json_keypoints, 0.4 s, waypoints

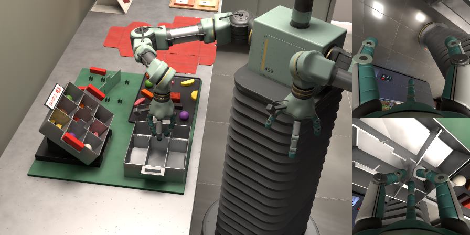R 460 -237 87, 2 2 -100, -82 -58 -3, 24, tips 0 -20 147, 18 10 147, -18 10 147. L 419 234 310, 0 0 -100, 0 -100 0, 142, tips 0 82 147, 71 -41 147, -71 -41 147. Base. Camera 1588 746 1259, -63 -51 -59, -65 76 4
{"right": {"points": [456.9, -238.6, 207.2, 477.7, -223.7, 87.9, 441.3, -249.4, 86.6], "thumb": [0.0, -20.2, 146.8], "index": [17.7, 10.3, 146.7], "middle": [-17.6, 9.7, 146.7]}, "left": {"points": [418.7, 234.2, 430.4, 418.6, 153.3, 310.3, 418.4, 315.4, 310.5], "thumb": [0.0, 82.0, 146.6], "index": [71.1, -41.1, 146.5], "middle": [-71.1, -41.0, 146.5]}, "base": [0.0, 0.0, 0.000]}

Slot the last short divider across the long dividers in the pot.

{"right": {"points": [453.4, -250.3, 249.3, 473.4, -234.8, 129.9, 438.3, -261.5, 128.7], "thumb": [0.0, -20.0, 146.8], "index": [17.5, 10.3, 146.7], "middle": [-17.3, 9.7, 146.7]}, "left": {"points": [418.4, 234.2, 430.5, 418.5, 153.2, 310.4, 418.3, 315.3, 310.5]}, "base": [0.1, 0.1, 0.000]}
